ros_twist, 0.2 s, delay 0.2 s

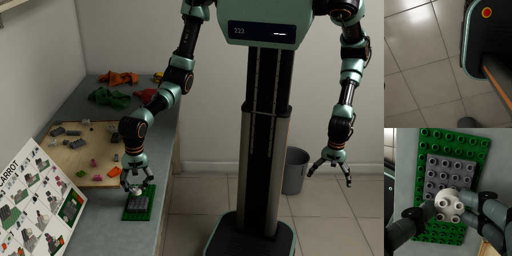R 494 -314 882, 2 -2 -100, 54 -84 3, 22, tips 0 -20 145, 12 18 146, -12 19 146. L 66 301 787, 0 0 -100, 0 -100 0, 126, tips 0 75 145, 12 -74 147, -12 -74 147. Base. Camera 1361 258 1681, -81 -34 -49, -38 93 -2

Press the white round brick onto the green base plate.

right_twist: {linear: {x: 0.002, y: -0.002, z: -0.005}, angular: {x: 0.00, y: 0.00, z: 0.00}}
right_gripper: {position: 0.007}
right_thumb: {thumb_x: 0.000, thumb_y: 0.000, thumb_z: 0.000}
right_index: {index_x: 0.000, index_y: 0.000, index_z: 0.000}
right_middle: {middle_x: 0.000, middle_y: 0.000, middle_z: 0.000}
left_twist: {linear: {x: 0.005, y: 0.001, z: -0.001}, angular: {x: 0.00, y: 0.00, z: 0.00}}
left_gripper: {position: 0.126}
left_thumb: {thumb_x: 0.000, thumb_y: 0.000, thumb_z: 0.000}
left_index: {index_x: 0.000, index_y: 0.000, index_z: 0.000}
left_middle: {middle_x: 0.000, middle_y: 0.000, middle_z: 0.000}
cmd_vel: {linear: {x: 0.151, y: 0.053}, angular: {z: 0.01}}
